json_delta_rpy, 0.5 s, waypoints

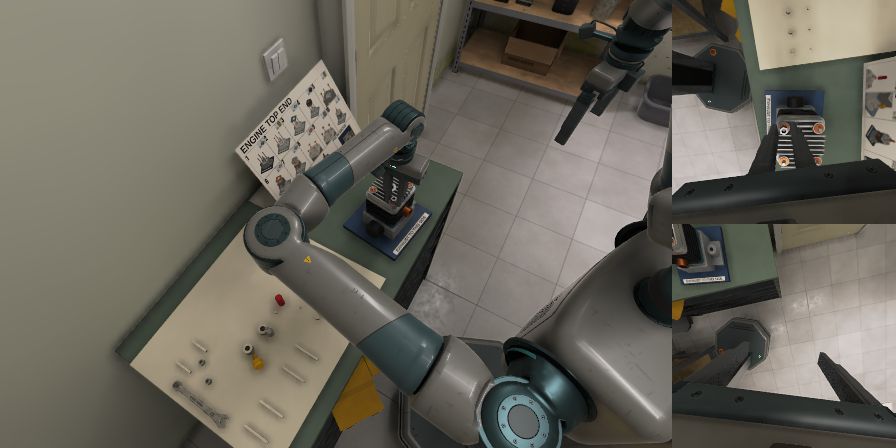R 354 -401 327, 0 0 -100, 0 -100 0, 128. L 542 -5 191, 0 0 -100, 93 36 0, 22. Base. Camera 168 412 988, 44 -27 -86, -62 -78 -6

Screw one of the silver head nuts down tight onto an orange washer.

{"right": {"position": {"x": 0.1, "y": 0.6, "z": 0.2}, "rotation": {"roll": 0.0, "pitch": -0.1, "yaw": 0.0}}, "left": {"position": {"x": 0.2, "y": -0.5, "z": 1.0}, "rotation": {"roll": 0.1, "pitch": 0.0, "yaw": 56.8}}, "base": {"forward": 0.2, "left": 0.5, "turn_left": -0.1}}
